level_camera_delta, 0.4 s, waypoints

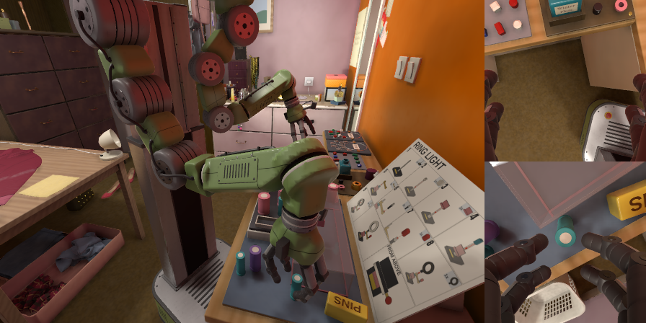R 90 413 294, 0 100 0, 69 0 -72, 31, tips 18 -24 147, 18 24 147, -18 24 146, -18 -23 146. L 262 345 895, 39 91 -17, -46 4 -88, 126, tips 18 74 147, 18 -74 147, -18 -74 147, -18 74 147. Base. Camera 495, -1 45 89, 100 3 0

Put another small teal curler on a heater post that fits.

R501517500500500500501t500500500i500500500m500500501r500500500 L500500500500500500500 B500500500
